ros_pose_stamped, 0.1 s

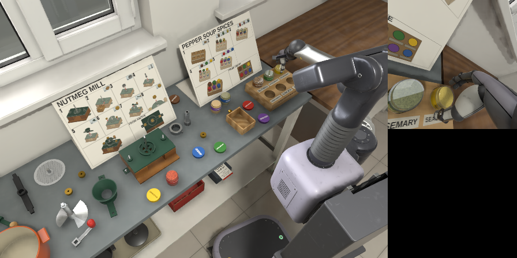R 658 -387 90, 0 0 -100, 91 -42 0, 58, tips 12 3 105, 20 74 106, 5 74 105, -8 35 48. Base. Camera -172 446 1019, 55 -25 -79, -41 -91 0
pose: {position: {x: 0.6584, y: -0.3865, z: 0.0903}, orientation: {x: 0.842, y: 0.539, z: -0.003, w: 0.001}}
gripper: {position: 0.0585}
thumb: {thumb_x: 0.0120, thumb_y: 0.0030, thumb_z: 0.1047}
index: {index_x: 0.0204, index_y: 0.0742, index_z: 0.1056}
middle: {middle_x: 0.0047, middle_y: 0.0739, middle_z: 0.1054}
ring: {ring_x: -0.0082, ring_y: 0.0349, ring_z: 0.0483}
base: {forward: 0.0000, left: 0.0000, turn_left: 0.000}

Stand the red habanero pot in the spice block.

pose: {position: {x: 0.6405, y: -0.3461, z: 0.1191}, orientation: {x: 0.825, y: 0.565, z: -0.003, w: 0.000}}
gripper: {position: 0.0678}
thumb: {thumb_x: 0.0130, thumb_y: -0.0012, thumb_z: 0.1046}
index: {index_x: 0.0203, index_y: 0.0793, index_z: 0.1055}
middle: {middle_x: 0.0046, middle_y: 0.0789, middle_z: 0.1053}
ring: {ring_x: -0.0082, ring_y: 0.0339, ring_z: 0.0533}
base: {forward: -0.0001, left: -0.0001, turn_left: 0.000}
